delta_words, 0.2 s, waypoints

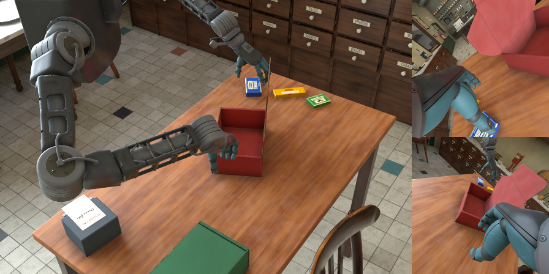R -3 959 1015, 1 100 0, 39 -1 92, 52, tips 15 14 124, 21 81 125, 4 80 125, -13 81 121. L 121 1006 1513, 7 100 3, -84 5 54, 93, tips 15 7 124, 21 -101 126, 4 -101 125, -13 -102 121. Base. Camera 1914, -3 65 76, 100 5 0

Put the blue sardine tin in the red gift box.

R right 0 tipaway 0 open 1t500500500i500500500m500500500r500500500 L right 10 away 30 tipnear 1 ccw 15 tipleft 2 open 1t500499501i500500500m500500500 B500500500
